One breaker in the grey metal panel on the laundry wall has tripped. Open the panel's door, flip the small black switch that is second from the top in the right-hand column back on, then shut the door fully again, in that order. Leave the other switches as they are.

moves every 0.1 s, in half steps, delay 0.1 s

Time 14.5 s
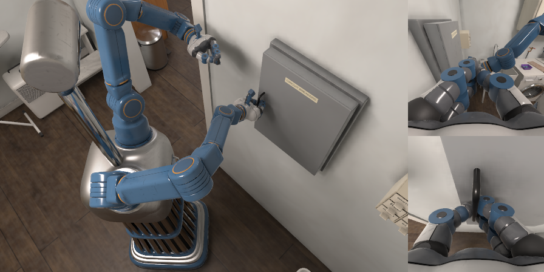C559 R534759434564550558568499426000t500485614i516504616m484509619e477700335 L494715457563507423423495437000t500506615i516495618m484495618e411664462

R488498482502494501500 L520504473505484520500
R479498465502486501500 L519504470507482521500
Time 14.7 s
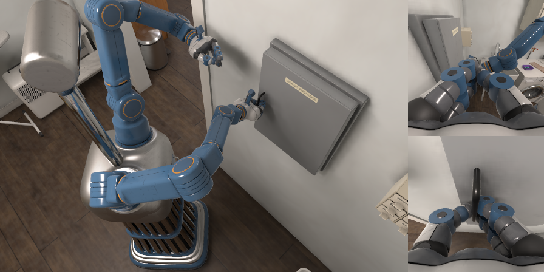C559 R534759434564550558568499426000t500485614i516504616m484509619e477700335 L496716455565509425425492434000t500506615i516495618m484495618e409663461

R472498446502480501500 L517504471506478523500
R468500430500476500500 L516504473508476523500
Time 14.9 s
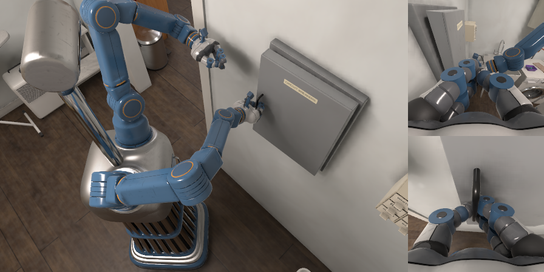C559 R532759430561550562571500430000t500485614i516504616m484509619e476700330 L499717451569518430432487428000t500506615i516495618m484495618e406662458

R467500413500472500500 L517504476510474524500
R467498403502470501500 L517504476510474522500
